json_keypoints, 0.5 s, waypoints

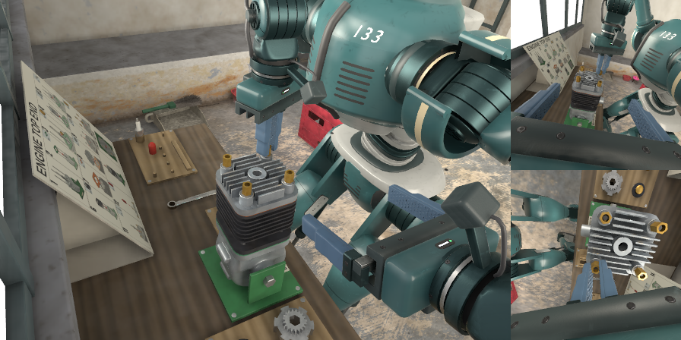R 289 69 999, -1 2 -100, 92 39 0, 12. L 311 305 1072, 1 -97 -26, -100 -1 0, 110. Base. Camera 563 511 1366, -39 -67 -63, -89 45 6
{"right": {"points": [290.4, 67.1, 1118.7, 274.7, 62.9, 998.7, 304.3, 75.3, 998.7]}, "left": {"points": [309.9, 420.6, 1103.4, 245.8, 304.3, 1072.1, 375.4, 305.0, 1072.4]}, "base": [0.0, 0.0, 0.000]}

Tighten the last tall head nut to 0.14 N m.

{"right": {"points": [290.5, 67.2, 1118.8, 267.9, 59.9, 998.8, 311.2, 78.4, 998.8]}, "left": {"points": [310.3, 420.3, 1103.6, 246.2, 304.1, 1072.1, 375.8, 304.8, 1072.6]}}
